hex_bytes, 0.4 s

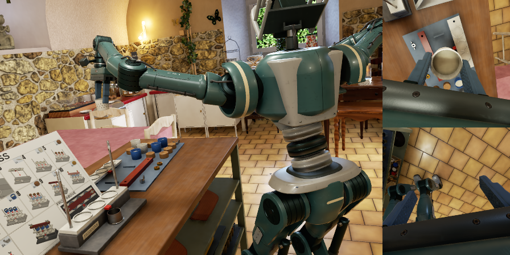R 531 360 1469, 0 100 0, 94 0 33, 110. L -365 150 1187, -18 97 -16, -68 0 74, 50. Base. Camera 1341, -3 25 97, 99 13 0

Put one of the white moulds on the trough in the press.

8008008008008008000008008008008008008009F44E880AAE8
